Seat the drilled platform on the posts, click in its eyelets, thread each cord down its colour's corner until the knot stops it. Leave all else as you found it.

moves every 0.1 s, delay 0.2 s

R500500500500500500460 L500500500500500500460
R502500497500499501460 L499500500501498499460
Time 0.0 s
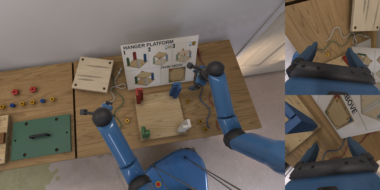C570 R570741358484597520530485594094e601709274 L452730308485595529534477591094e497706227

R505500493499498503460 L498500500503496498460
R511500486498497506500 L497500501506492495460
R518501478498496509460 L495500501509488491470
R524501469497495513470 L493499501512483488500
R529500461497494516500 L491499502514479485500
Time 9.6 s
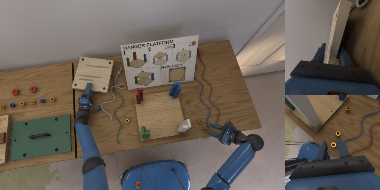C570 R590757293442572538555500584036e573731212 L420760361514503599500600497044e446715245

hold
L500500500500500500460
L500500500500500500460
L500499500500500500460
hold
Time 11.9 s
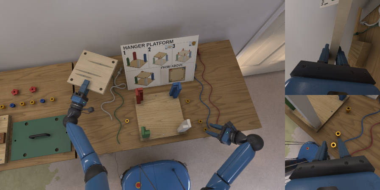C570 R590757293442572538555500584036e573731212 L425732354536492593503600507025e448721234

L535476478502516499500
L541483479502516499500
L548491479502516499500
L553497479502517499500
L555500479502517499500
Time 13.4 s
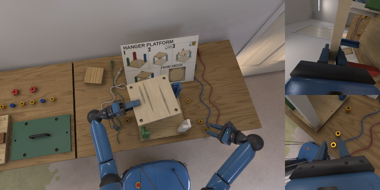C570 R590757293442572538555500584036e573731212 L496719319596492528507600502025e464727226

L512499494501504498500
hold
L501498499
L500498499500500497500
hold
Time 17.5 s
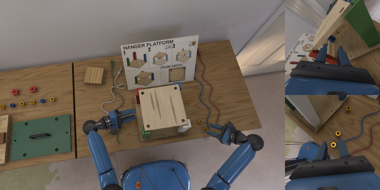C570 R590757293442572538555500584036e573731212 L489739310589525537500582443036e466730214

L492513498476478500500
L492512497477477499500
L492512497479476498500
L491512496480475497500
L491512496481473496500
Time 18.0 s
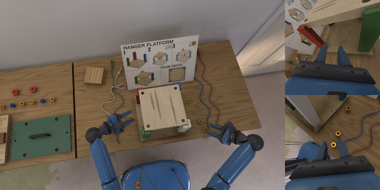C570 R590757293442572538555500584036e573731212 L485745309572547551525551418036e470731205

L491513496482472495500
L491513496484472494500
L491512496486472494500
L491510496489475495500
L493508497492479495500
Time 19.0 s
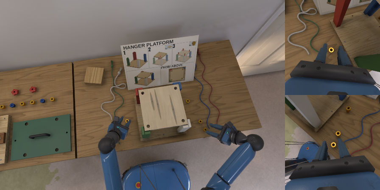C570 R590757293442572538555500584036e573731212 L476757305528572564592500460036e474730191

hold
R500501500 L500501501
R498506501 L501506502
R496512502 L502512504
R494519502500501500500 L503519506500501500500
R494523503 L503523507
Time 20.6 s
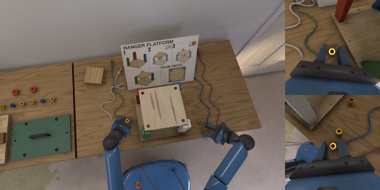C570 R587768295442572538555500583036e572730209 L477768309527572563592500461036e473731193

hold
hold
hold
R501494500500500500490 L499495499501500500490
R502488501 L497488499
R504479505500501498500 L492480501501499500500
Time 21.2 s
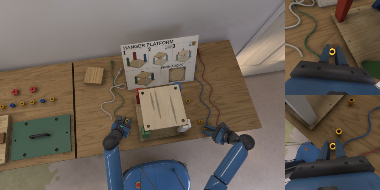C570 R587768295442572538555500583022e572730209 L477768309527572563592500461022e473731193

R505471512500502497500 L486472505502497500500
R504465521501504495500 L477465512503495500500
R501461529502505494500 L470461517504494500500
R492459535503505495500 L467460521505494501500
R482459536503506496500 L469460522505495502500
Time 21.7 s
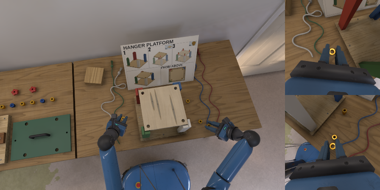C570 R589755300447575541558497581022e575731213 L471756311525570567594501465022e473731195

R472460534504506497500 L483460517506498502500
R466460531505505499500 L501460511506502501500
R462460528505505502500 L521459506506506501500
R460462527505505504500 L538459501507510502500
R458469527503505505500 L546459498507512502500
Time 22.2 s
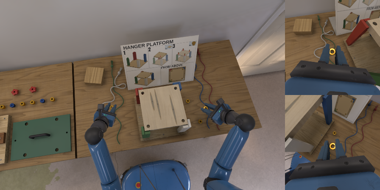C570 R577733319458575550566487574022e581731225 L460733321520563575595506470022e470731208

R458478525499505506500 L549460496507513501500
R460489522496505507500 L550460496507513501500
R464499517495504506500 L550460496507513500500
R474504511495502504500 L550462495506514500500
R485505506496501502500 L550466493505514500500
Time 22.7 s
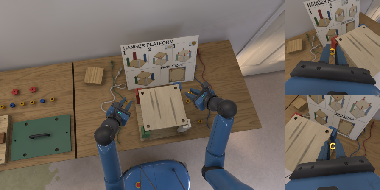C570 R555718334456571556574493567022e579728240 L484711320534554577586515452022e471730213

R493503502498501501500 L551479489502514500500
L550494484498514501500
L548512480493514502500
L547525476489514502500
L546533473487514503500
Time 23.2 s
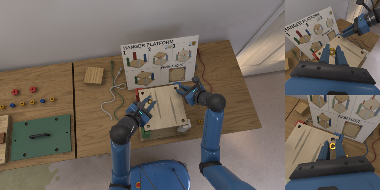C570 R546720337455572553576500565022e577727244 L512697314552550569571519432022e475728222

L545536473487514504500
L539532475488512504500
L532527478489510504500
L522519485492508503500
L513511491496505502500
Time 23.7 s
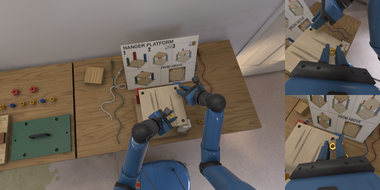C570 R546720337455572553576500565022e577727243 L537714300563566541551505414022e479728221

L506505495498502501500
L501501498
hold
hold
R495500506 L507501504
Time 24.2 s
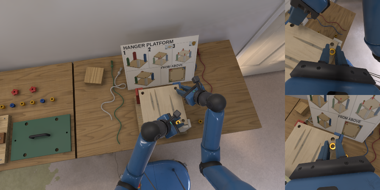C570 R546720337455572553576500565022e577727243 L544720295563572530543500410022e481728221

R490501511 L514502507
R489503513 L516503508
R490503513501500501500 L515504509
R493503509 L510504506
R497503504 L505503502
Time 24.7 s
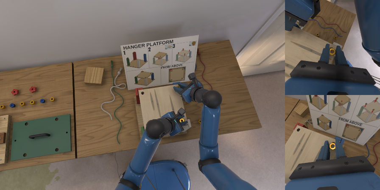C570 R542721342455572553576500565022e575726246 L549721298563572530543500410022e483727224

R499502501 L502502500
R499502499 L500502499
R500504499 L500504499
R500505500 L500505500
R500505500 L500505500500500501500
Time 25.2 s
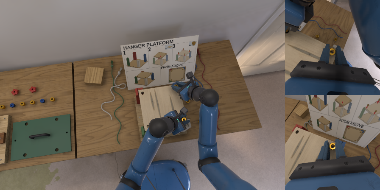C570 R541723344455571553576500565022e575726247 L552723299563572530543500410022e484727224

R500504500 L500504500
hold
L500501499
R500500499
hold
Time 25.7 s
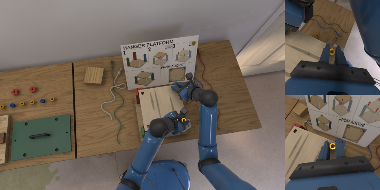C570 R541725344455572553576500565022e575726246 L552725300562572530543500410022e484727223

hold
L500499500
hold
L499499500
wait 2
R500499500500500500510 L500499500500500500510
R500499500500500500506 L500499500500500500506
R500500500
hold
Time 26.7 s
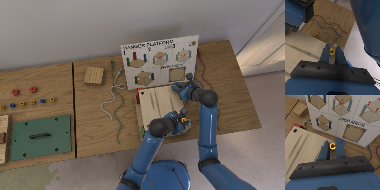C570 R541725344455572553576500565022e575727246 L552725300562572530543500410022e484727223

R500499500 L500499499
R500493500 L500493499
R500487500 L499488500
R500490500 L499491500
hold
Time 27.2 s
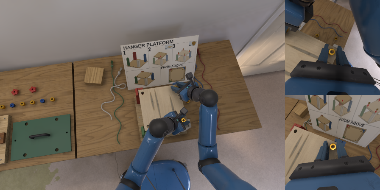C570 R541724344455571553576500565028e575726247 L552723299562572530543500410028e484727224

hold
R500500499500500500484 L500499500500500500484
hold
hold
hold
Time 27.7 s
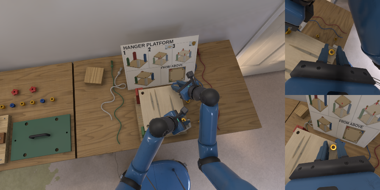C570 R541721344455572553576500565028e575726248 L551721299562572530543500410028e485727225

hold
hold
R500500500
R500503500 L501504500
R500507500 L501508500
R500509500 L500509499
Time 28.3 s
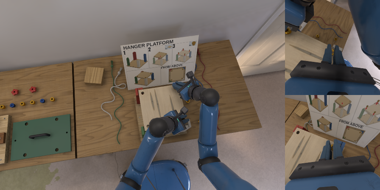C570 R541721344455572553576500565012e575726248 L551721299562572530543500410012e485727225

R500509500 L499508499
R500512500 L500512500
R500515500 L500515500
R500515501 L500514500498500501500
R500513501 L500513500
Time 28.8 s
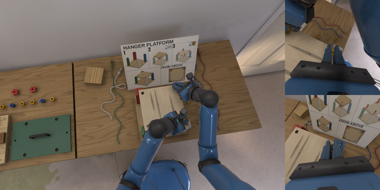C570 R541723344454570555576499565011e575726246 L551723299563571532544501410012e484727223

R501505501 L500505500
R501497502 L500497500
R501495502 L500495500
hold
hold
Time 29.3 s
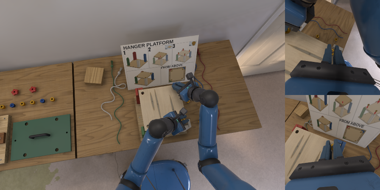C570 R541723343454571554576500565012e575726247 L551723299563571531544500410012e484727224

hold
hold
hold
hold
R500500501 L500501501
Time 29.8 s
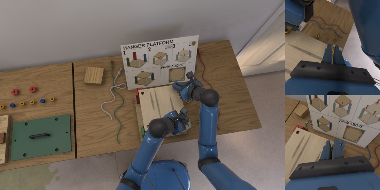C570 R541722343455571553576500565012e575726248 L551722299563572530544500410012e485727224

hold
hold
hold
hold
R502497499 L497496500
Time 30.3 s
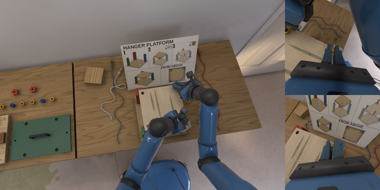C570 R541722344455572553576500565012e575726248 L551722300562572530544500410012e485727225

R506494498501501500524 L492492499500499500522
R514490497503503500500 L481489500501496499500
R523489495504505501500 L469488501502493498500
R532492495505508501500 L456490503503490498500
R538498497506510501500 L447493507504487498500
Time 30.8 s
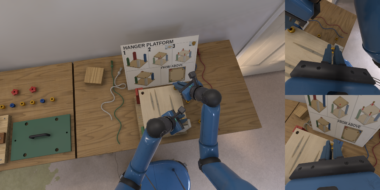C570 R544719343456570556577499563012e576726247 L547719300562571533546500411012e483727224

R536510499505510500500 L441496511503484498500
R531523499503509500500 L439499514502483499500
R523536498499508500500 L438501515501482499500
R514546496496506500500 L437502516501482499500
R507551492495504500500 L437503515501482499500
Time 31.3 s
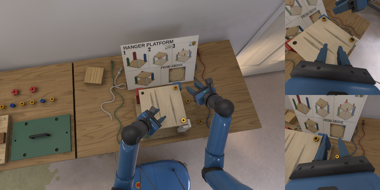C570 R563722342465564568587495549036e579729236 L518716305554567551567502426034e475730216

R504552489495503500500 L437503514501482499500
R503545489496502500500 L436504513501482499500
R502536491497501499500 L437504512500483500500
R501525494497501499500 L444503510500485500500
R501516496 L453503508500487500500
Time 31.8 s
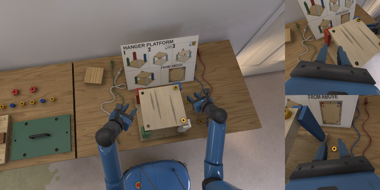C570 R567749337470570565590499543036e579731223 L482717313536564568588501453034e470730212

R501507498 L467502505500491500500
R500502499 L479501503500494500500
L490501501
hold
hold
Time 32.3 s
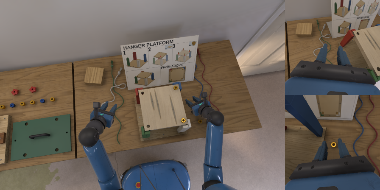C570 R568757335471572563591500542036e578731220 L461718316523564573596500471034e467730214

L500499501
hold
L500500500
R500499499 L500500499
hold
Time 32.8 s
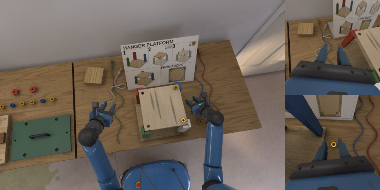C570 R568757335471572563591500542036e578731220 L459718317521564574596500472034e467730214

hold
L500500499
hold
hold
R500503501
R499507503
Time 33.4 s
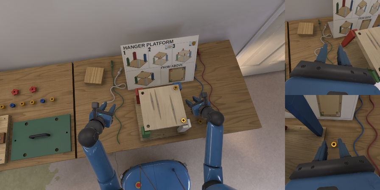C570 R568757335471572563591500542036e578731220 L459718316521564574596500472034e467730213

R498513505
R497517506
R497518506499501500500
R498516505
R499511503500500500500
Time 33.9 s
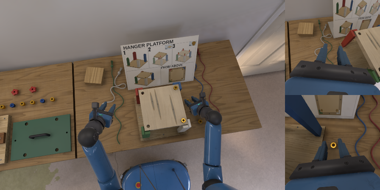C570 R567763337471572563591500542036e578731221 L459718316521564574596500472034e467730213

R499507501
hold
hold
R500500500500500500479
hold
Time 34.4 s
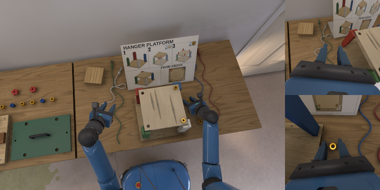C570 R566768339471572563591500541036e579731222 L459718316521564574596500472034e467730213

hold
R500499500
hold
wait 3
R501494499
R502487499500500500490
